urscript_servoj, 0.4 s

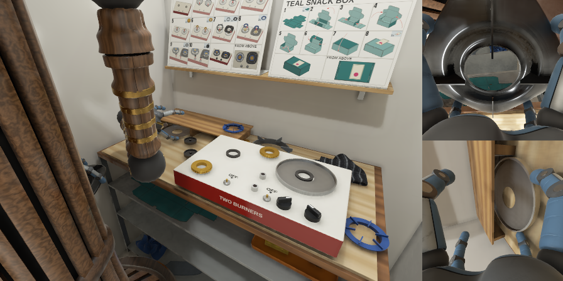R joints -2 1 -32 95 -59 -67 -64, 693 -100 891, 81 -41 -42, 5 77 -64, 180, tips 0 -100 179, 100 0 179, 0 100 179, -99 0 179. L joints -5 -49 -6 138 0 -81 -71, 219 167 806, 14 -10 -98, -17 98 -13, 195, tips 0 126 167, 127 0 167, 0 -127 167, -127 0 167. Torso joints 477. Base. Camera -374 -473 1362, 88 11 -47, 12 -99 -1
servoj([-0.0433, 0.0170, -0.5521, 1.6662, -1.0278, -1.1743, -1.1201]) # right
rq_move(20) # right
set_thumb([0.000, -0.100, 0.179]) # right
set_index([0.100, 0.000, 0.179]) # right
set_middle([0.000, 0.100, 0.179]) # right
set_ring([-0.099, 0.000, 0.179]) # right
servoj([-0.0866, -0.8507, -0.1085, 2.4129, -0.0030, -1.4081, -1.2391]) # left
rq_move(0) # left
set_thumb([0.000, 0.126, 0.167]) # left
set_index([0.127, 0.000, 0.167]) # left
set_middle([0.000, -0.127, 0.167]) # left
set_ring([-0.127, 0.000, 0.167]) # left
set_torso([0.477])
set_base([0.000, 0.000, 0.0000])

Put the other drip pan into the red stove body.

servoj([-0.0353, 0.0365, -0.5438, 1.5531, -1.2241, -1.0730, -0.9567]) # right
set_index([0.100, 0.001, 0.179]) # right
set_middle([0.000, 0.099, 0.179]) # right
set_ring([-0.100, 0.000, 0.179]) # right
servoj([-0.0866, -0.8510, -0.1085, 2.4146, -0.0029, -1.4095, -1.2392]) # left
set_thumb([-0.006, 0.084, 0.178]) # left
set_index([0.061, 0.000, 0.180]) # left
set_middle([0.001, -0.061, 0.179]) # left
set_ring([-0.065, -0.001, 0.179]) # left
set_base([0.000, 0.000, 0.0003])
